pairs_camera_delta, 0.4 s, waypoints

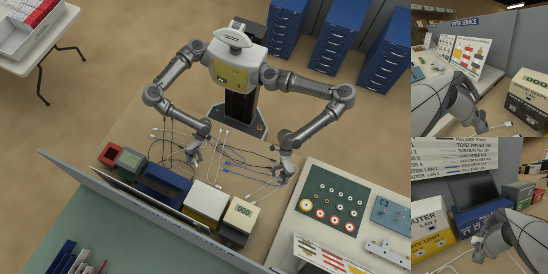R -54 153 1859, 25 87 42, -95 31 -9, 2, tips 18 39 122, 19 66 123, 7 48 68, -11 46 60. L 366 217 1665, -40 63 66, -55 -74 38, 15, tips 16 -29 122, 18 -73 124, 7 -47 80, -11 -44 71. Base. Camera 1838, -5 -43 -90

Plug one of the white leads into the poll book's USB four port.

R: position x=-109 y=-45 z=+29 rotation rx=+1.7 ry=+9.5 rz=+20.6 grip=-2 thumb thumb_x=+5 thumb_y=+36 thumb_z=-22 index index_x=+8 index_y=-37 index_z=-28 middle middle_x=+0 middle_y=+0 middle_z=+0 ring ring_x=+0 ring_y=+0 ring_z=+0 | L: position x=+0 y=+0 z=+0 grip=-1 thumb thumb_x=+0 thumb_y=+1 thumb_z=+0 index index_x=+0 index_y=+0 index_z=+0 middle middle_x=+0 middle_y=+0 middle_z=+0 ring ring_x=+0 ring_y=-1 ring_z=+0 | base forward=+0 left=+0 turn_left=+0.0
